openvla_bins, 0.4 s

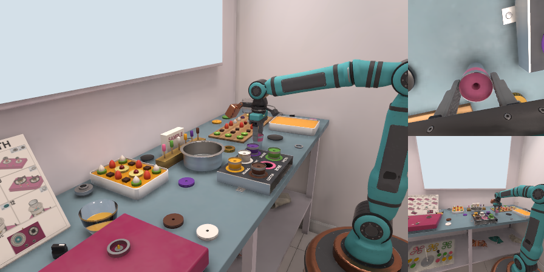R 254 4 1348, 2 94 33, -53 29 -80, 52. Base. Camera 524, -2 -94 -33

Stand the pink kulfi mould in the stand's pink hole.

127 102 114 128 128 128 97 128 128 128
